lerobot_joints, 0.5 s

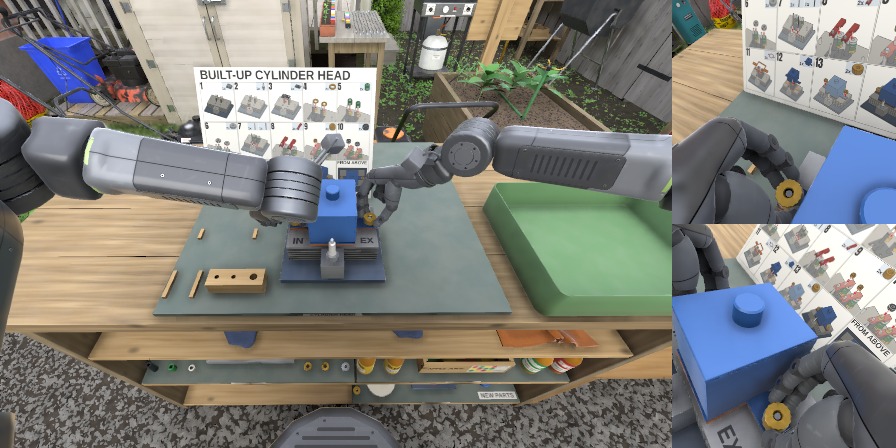R joints 105 43 -109 102 103 -38 23, 464 -73 97, -21 27 -94, 80 61 0, 21, tips 15 28 125, 24 64 126, 6 64 126, -10 40 66, -21 39 60. L joints 105 26 -105 116 59 -95 149, 461 82 97, 27 -21 -94, -62 -78 0, 21, tips 14 -27 125, 24 -63 125, 6 -64 125, -10 -40 65, -21 -39 59. Torso joints 273. Base. Head 0 45. Camera 73 -3 495, 68 0 -73, 0 -100 0
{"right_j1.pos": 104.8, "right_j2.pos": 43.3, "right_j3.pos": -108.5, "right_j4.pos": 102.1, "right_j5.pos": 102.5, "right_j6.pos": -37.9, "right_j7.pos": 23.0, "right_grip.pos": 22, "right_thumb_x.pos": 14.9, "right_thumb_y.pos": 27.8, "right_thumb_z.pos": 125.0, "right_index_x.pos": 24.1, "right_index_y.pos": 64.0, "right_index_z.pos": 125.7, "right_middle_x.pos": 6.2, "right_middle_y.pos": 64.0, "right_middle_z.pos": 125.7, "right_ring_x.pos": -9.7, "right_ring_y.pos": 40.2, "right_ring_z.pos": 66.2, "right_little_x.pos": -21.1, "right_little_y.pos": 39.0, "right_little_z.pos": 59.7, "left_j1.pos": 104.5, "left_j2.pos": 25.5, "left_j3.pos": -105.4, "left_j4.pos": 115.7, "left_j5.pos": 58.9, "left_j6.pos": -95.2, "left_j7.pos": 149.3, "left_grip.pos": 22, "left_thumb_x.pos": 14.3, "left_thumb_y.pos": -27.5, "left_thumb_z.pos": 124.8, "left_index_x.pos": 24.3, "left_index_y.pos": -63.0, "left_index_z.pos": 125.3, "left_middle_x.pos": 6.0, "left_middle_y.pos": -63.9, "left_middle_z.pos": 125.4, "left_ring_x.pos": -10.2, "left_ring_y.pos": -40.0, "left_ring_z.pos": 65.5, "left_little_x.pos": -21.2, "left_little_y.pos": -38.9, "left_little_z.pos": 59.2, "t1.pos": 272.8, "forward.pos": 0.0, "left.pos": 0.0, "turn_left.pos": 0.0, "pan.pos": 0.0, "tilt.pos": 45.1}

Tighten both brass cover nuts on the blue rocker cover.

{"right_j1.pos": 106.0, "right_j2.pos": 44.5, "right_j3.pos": -109.1, "right_j4.pos": 112.1, "right_j5.pos": 72.1, "right_j6.pos": -41.8, "right_j7.pos": 67.8, "right_grip.pos": 3, "right_thumb_x.pos": 16.8, "right_thumb_y.pos": 46.3, "right_thumb_z.pos": 119.0, "right_index_x.pos": 22.0, "right_index_y.pos": 54.9, "right_index_z.pos": 122.6, "right_middle_x.pos": 6.2, "right_middle_y.pos": 55.1, "right_middle_z.pos": 121.7, "right_ring_x.pos": -9.7, "right_ring_y.pos": 40.2, "right_ring_z.pos": 62.1, "right_little_x.pos": -20.2, "right_little_y.pos": 39.1, "right_little_z.pos": 56.7, "left_j1.pos": 106.6, "left_j2.pos": 34.0, "left_j3.pos": -108.3, "left_j4.pos": 120.1, "left_j5.pos": 53.6, "left_j6.pos": -78.6, "left_j7.pos": 130.9, "left_grip.pos": 4, "left_thumb_x.pos": 15.4, "left_thumb_y.pos": -41.7, "left_thumb_z.pos": 120.9, "left_index_x.pos": 22.9, "left_index_y.pos": -57.5, "left_index_z.pos": 123.8, "left_middle_x.pos": 6.0, "left_middle_y.pos": -57.9, "left_middle_z.pos": 123.0, "left_ring_x.pos": -10.3, "left_ring_y.pos": -40.2, "left_ring_z.pos": 62.7, "left_little_x.pos": -20.4, "left_little_y.pos": -39.1, "left_little_z.pos": 56.6, "t1.pos": 273.1, "forward.pos": -0.1, "left.pos": 0.0, "turn_left.pos": 0.0, "pan.pos": 0.1, "tilt.pos": 45.1}
